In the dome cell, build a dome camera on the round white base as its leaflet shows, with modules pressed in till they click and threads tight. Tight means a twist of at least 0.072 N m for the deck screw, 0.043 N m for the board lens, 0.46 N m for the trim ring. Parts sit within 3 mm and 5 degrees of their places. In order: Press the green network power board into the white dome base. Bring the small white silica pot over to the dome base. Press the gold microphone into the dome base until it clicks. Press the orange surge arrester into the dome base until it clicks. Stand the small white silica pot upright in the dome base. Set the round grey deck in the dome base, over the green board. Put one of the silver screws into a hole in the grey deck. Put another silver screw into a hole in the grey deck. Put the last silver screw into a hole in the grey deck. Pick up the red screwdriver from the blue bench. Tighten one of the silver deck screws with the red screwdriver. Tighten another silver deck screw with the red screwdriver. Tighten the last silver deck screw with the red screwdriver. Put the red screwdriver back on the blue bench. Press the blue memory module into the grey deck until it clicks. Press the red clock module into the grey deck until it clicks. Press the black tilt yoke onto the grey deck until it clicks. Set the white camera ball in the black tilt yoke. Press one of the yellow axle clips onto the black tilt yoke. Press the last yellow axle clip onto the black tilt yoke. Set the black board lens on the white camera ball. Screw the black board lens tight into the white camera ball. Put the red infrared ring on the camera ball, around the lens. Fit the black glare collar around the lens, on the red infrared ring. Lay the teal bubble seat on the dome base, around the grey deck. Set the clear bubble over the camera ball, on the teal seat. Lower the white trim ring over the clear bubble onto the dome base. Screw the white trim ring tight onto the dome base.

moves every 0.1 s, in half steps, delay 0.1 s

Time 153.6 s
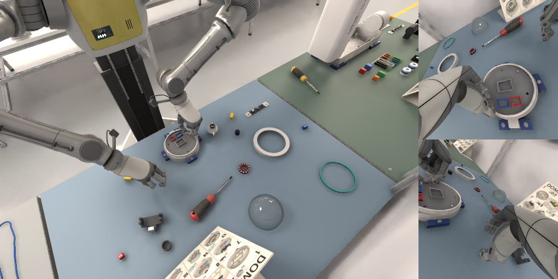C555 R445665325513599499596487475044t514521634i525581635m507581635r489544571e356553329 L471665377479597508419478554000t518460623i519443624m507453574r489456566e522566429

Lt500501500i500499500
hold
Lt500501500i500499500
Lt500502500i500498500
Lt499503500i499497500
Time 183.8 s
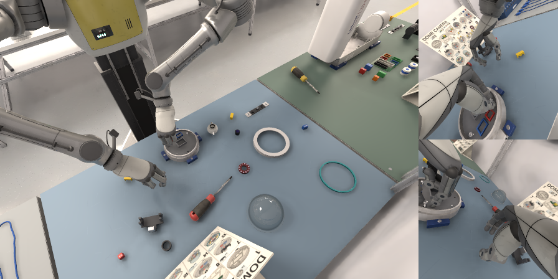C555 R445665325513599499596487475044t514521634i525581635m507581635r489544571e356553329 L453663364500600500485500599000t517460635i518439636m507453574r489456566e516565422

L500502504
hold
L500500502
hold
hold
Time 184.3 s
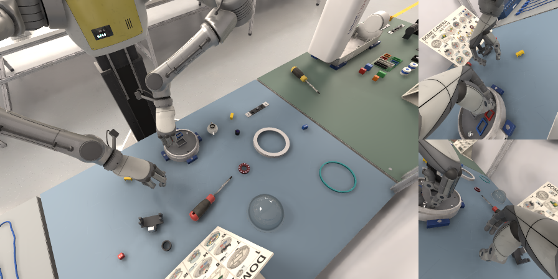C555 R445665325513599499596487475044t514521634i525581635m507581635r489544571e356553329 L453663364500600500485500599000t517460635i518439636m507453574r489456566e516566422

L500500502
L502502502
hold
L502502504
hold
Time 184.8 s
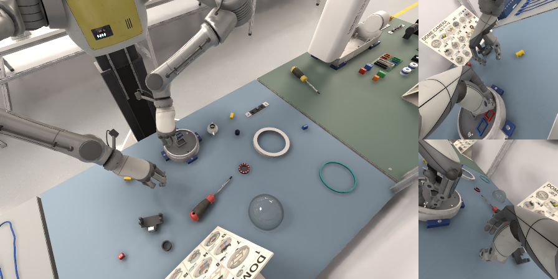C555 R445665325513599499596487475044t514521634i525581635m507581635r489544571e356553329 L454663364500600500485500599000t517460635i518439636m507453574r489456566e516566422

L500502506
L498502504
hold
L498502502
L500502500502502500500
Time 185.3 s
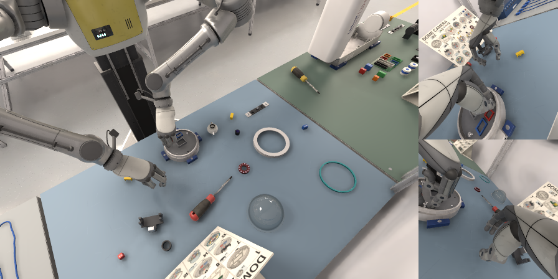C555 R445665325513599499596487475044t514521634i525581635m507581635r489544571e356553329 L453663364500600499485501599000t517460635i517439636m507453574r489456566e516566422

L500502502502516500500
L500502504500528500500
L502502504500522500500
hold
hold
